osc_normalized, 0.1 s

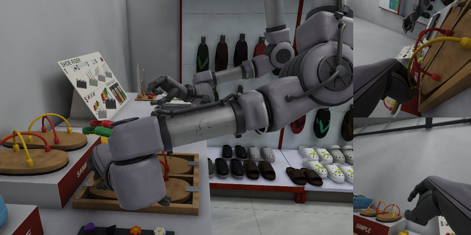R 419 -62 167, 74 56 -36, 48 -7 87, 11, tips 15 28 124, 22 64 125, 5 44 74, -11 40 66, -27 37 60. L 505 266 61, 61 -30 -73, -7 90 -43, 4, tips 15 -38 123, 21 -57 125, 5 -57 125, -12 -42 56, -28 -39 51. Base. Camera 333 757 390, 0 -94 -34, -100 0 0

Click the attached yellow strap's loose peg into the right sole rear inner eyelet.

[0.000, 0.000, 0.000, 0.000, 0.000, 0.000, 0.77, 0.000, 0.000, 0.000, 0.000, 0.000, 0.000, 0.000, 0.000, 0.000, 0.000, 0.000, 0.000, 0.000, 0.000, 0.000, -0.032, -0.040, 0.037, 0.019, 0.119, -0.018, 1.00, 0.000, 0.000, 0.000, 0.000, 0.000, 0.000, 0.000, 0.000, 0.000, 0.000, 0.000, 0.000, 0.000, 0.000, 0.000, 0.000, 0.000, 0.000]
